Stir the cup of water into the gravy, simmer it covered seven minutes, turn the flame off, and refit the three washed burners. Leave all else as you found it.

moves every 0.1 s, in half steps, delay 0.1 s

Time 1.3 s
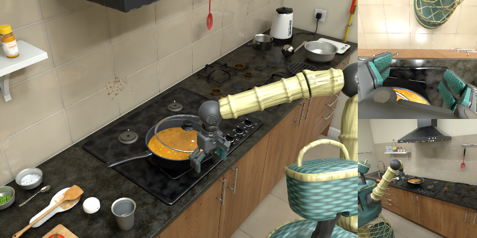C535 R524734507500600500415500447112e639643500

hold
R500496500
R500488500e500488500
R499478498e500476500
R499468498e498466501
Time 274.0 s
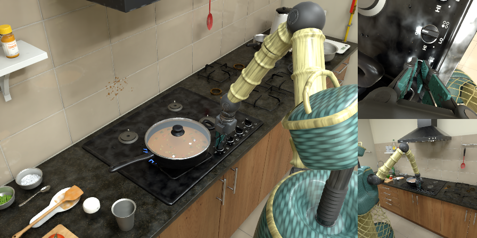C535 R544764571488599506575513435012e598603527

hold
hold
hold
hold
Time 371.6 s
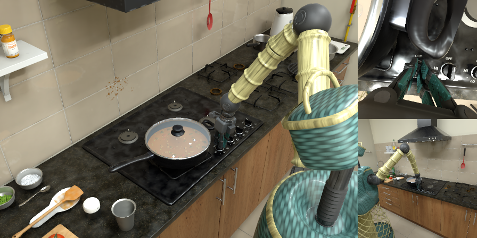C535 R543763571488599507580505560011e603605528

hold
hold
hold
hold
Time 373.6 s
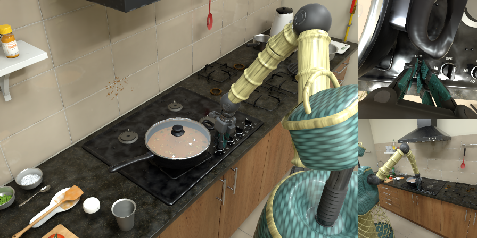C535 R543763571488599507580505560011e603605528

hold
hold
hold
hold
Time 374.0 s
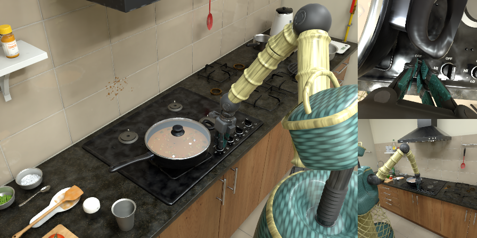C535 R543763571488599507580505560011e603605528

hold
hold
hold
hold
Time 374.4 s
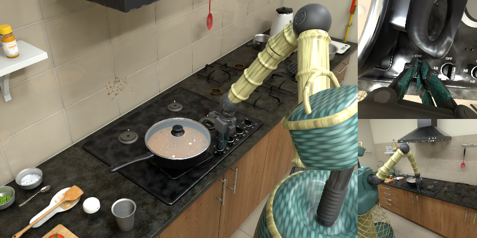C535 R543763571488599507580505560011e603605528

hold
hold
hold
hold
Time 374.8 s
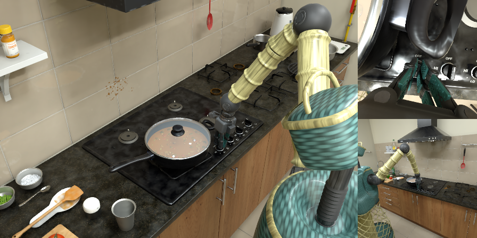C535 R543763571488599507580505560011e603605528

hold
hold
hold
hold
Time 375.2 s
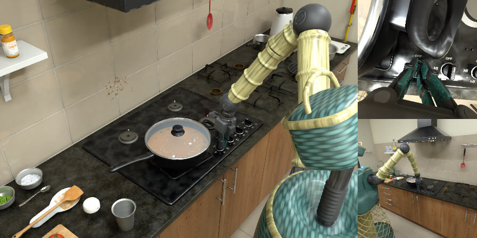C535 R543763571488599507580505560011e603605528

hold
hold
hold
hold
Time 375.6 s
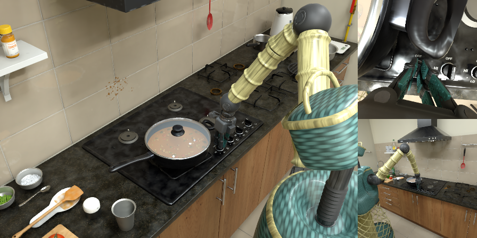C535 R543763571488599507580505560011e603605528

hold
hold
hold
hold
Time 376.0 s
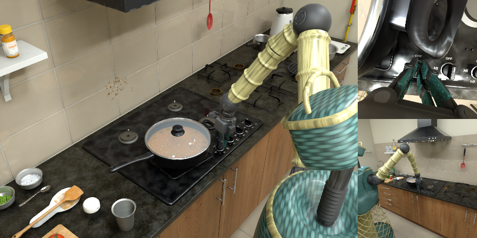C535 R543763571488599507580505560011e603605528

hold
hold
hold
hold
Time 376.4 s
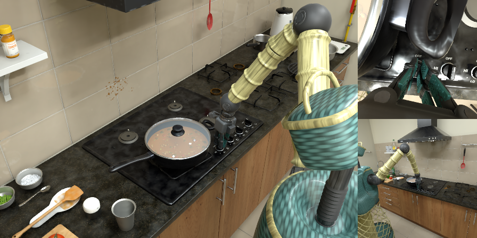C535 R543763571488599507580505560011e603605528

hold
hold
hold
hold
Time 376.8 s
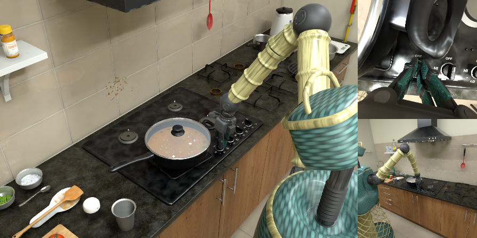C535 R543763571488599507580505560011e603605528

hold
hold
hold
hold
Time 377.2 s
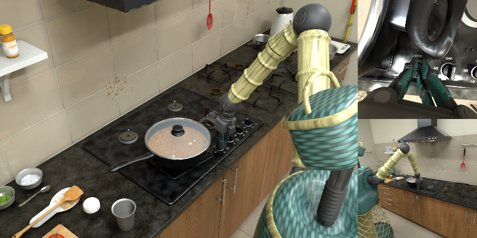C535 R543763571488599507580505560011e603605528

hold
hold
hold
hold
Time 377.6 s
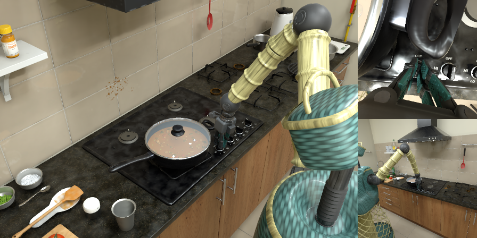C535 R543763571488599507580505560011e603605528

hold
hold
hold
hold
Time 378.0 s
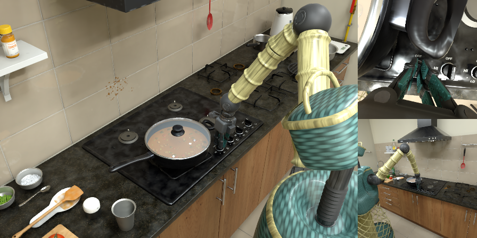C535 R543763571488599507580505560011e603605528

hold
hold
hold
hold
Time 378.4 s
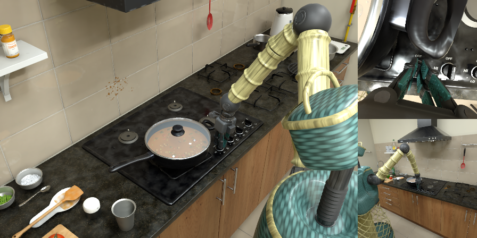C535 R543763571488599507580505560011e603605528

hold
hold
hold
hold
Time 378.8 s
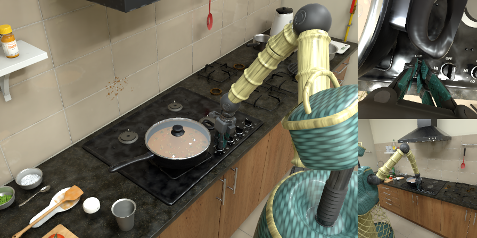C535 R543763571488599507580505560011e603605528

hold
hold
hold
hold
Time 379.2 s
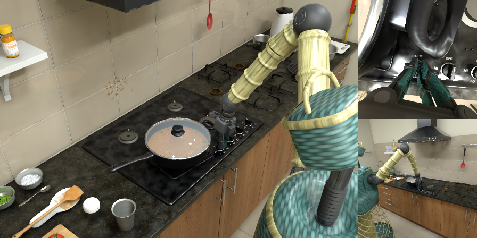C535 R543763571488599507580505560011e603605528

hold
hold
hold
hold
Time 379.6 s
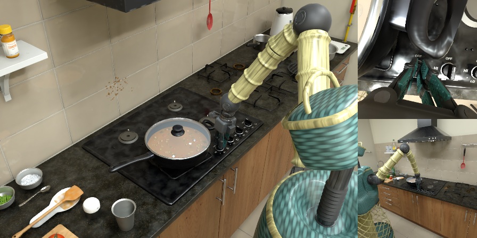C535 R543763571488599507580505560011e603605528

hold
hold
hold
hold
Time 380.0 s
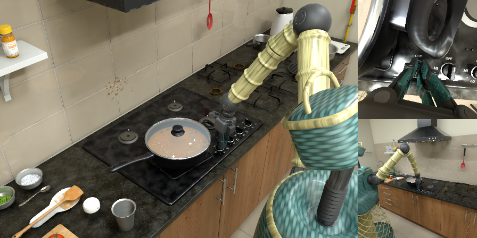C535 R543763571488599507580505560011e603605528

hold
hold
hold
hold
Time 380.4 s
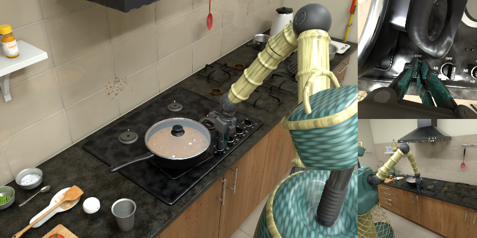C535 R543763571488599507580505560011e603605528

hold
hold
hold
hold
